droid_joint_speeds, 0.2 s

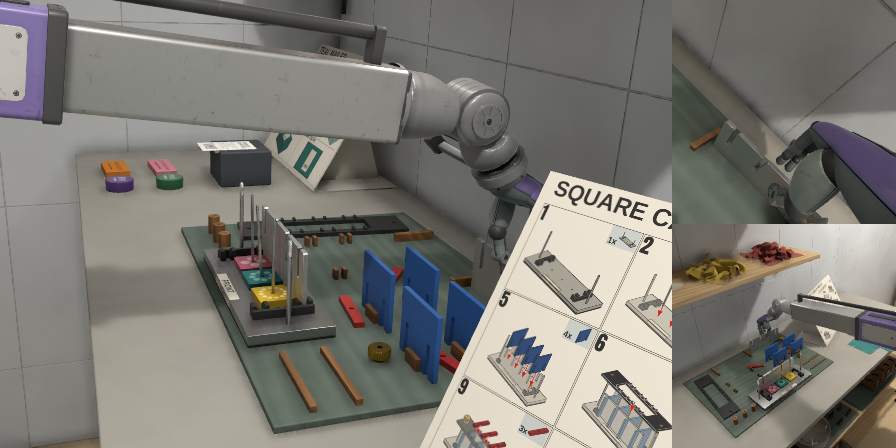R joints 5 83 308 5 -46 -8, 941 -57 891, 0 0 -100, 100 1 0, 25, tips 15 27 122, 21 68 123, 4 67 123, -13 68 119, -27 70 108. Torso joints 690. Base. Camera 323 -743 1229, 43 84 -32, 90 -44 4

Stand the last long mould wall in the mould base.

[0.00, -0.03, 0.007, 0.00, 0.03, 0.00, 0.73, 0.000, 0.000, 0.000, 0.000, 0.000, 0.000, 0.000, 0.000, 0.000, 0.000, 0.000, 0.000, 0.000, 0.000, 0.000, 0.000, 0.000, 0.000, 0.00]
